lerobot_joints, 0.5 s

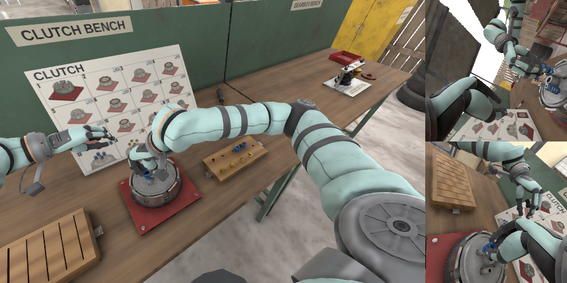R joints 69 50 -59 123 80 -82 67, 435 -43 142, 0 0 -100, 73 68 0, 11, tips 12 28 104, 20 52 105, 5 51 105. L joints 47 31 -23 89 121 -63 -52, 539 22 195, 31 -65 -70, 11 75 -65, 5, tips 13 -27 105, 13 -52 106, 6 -37 62. Torso joints 270. Base. Head -29 41. Camera 118 -41 550, 60 -37 -71, -48 -87 5
{"right_j1.pos": 69.0, "right_j2.pos": 50.3, "right_j3.pos": -59.1, "right_j4.pos": 122.5, "right_j5.pos": 79.6, "right_j6.pos": -82.0, "right_j7.pos": 67.0, "right_grip.pos": 13, "right_thumb_x.pos": 12.5, "right_thumb_y.pos": 28.2, "right_thumb_z.pos": 104.2, "right_index_x.pos": 20.1, "right_index_y.pos": 51.9, "right_index_z.pos": 105.0, "right_middle_x.pos": 4.7, "right_middle_y.pos": 50.9, "right_middle_z.pos": 104.9, "left_j1.pos": 47.3, "left_j2.pos": 31.2, "left_j3.pos": -22.9, "left_j4.pos": 89.4, "left_j5.pos": 121.3, "left_j6.pos": -63.3, "left_j7.pos": -52.5, "left_grip.pos": 6, "left_thumb_x.pos": 12.8, "left_thumb_y.pos": -27.1, "left_thumb_z.pos": 104.5, "left_index_x.pos": 12.8, "left_index_y.pos": -51.9, "left_index_z.pos": 105.7, "left_middle_x.pos": 5.6, "left_middle_y.pos": -36.5, "left_middle_z.pos": 62.1, "t1.pos": 270.3, "forward.pos": 0.0, "left.pos": 0.0, "turn_left.pos": 0.0, "pan.pos": -29.2, "tilt.pos": 40.5}

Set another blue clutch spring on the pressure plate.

{"right_j1.pos": 66.9, "right_j2.pos": 51.1, "right_j3.pos": -58.1, "right_j4.pos": 123.3, "right_j5.pos": 77.8, "right_j6.pos": -79.6, "right_j7.pos": 66.1, "right_grip.pos": 0, "right_thumb_x.pos": 13.4, "right_thumb_y.pos": 38.7, "right_thumb_z.pos": 100.9, "right_index_x.pos": 19.3, "right_index_y.pos": 47.4, "right_index_z.pos": 103.6, "right_middle_x.pos": 4.7, "right_middle_y.pos": 46.1, "right_middle_z.pos": 102.8, "left_j1.pos": 47.3, "left_j2.pos": 31.2, "left_j3.pos": -22.9, "left_j4.pos": 89.4, "left_j5.pos": 121.3, "left_j6.pos": -63.3, "left_j7.pos": -52.5, "left_grip.pos": 6, "left_thumb_x.pos": 12.8, "left_thumb_y.pos": -27.5, "left_thumb_z.pos": 104.6, "left_index_x.pos": 12.5, "left_index_y.pos": -52.4, "left_index_z.pos": 105.6, "left_middle_x.pos": 5.5, "left_middle_y.pos": -36.5, "left_middle_z.pos": 61.9, "t1.pos": 270.3, "forward.pos": 0.2, "left.pos": -0.1, "turn_left.pos": 0.0, "pan.pos": -29.1, "tilt.pos": 40.5}
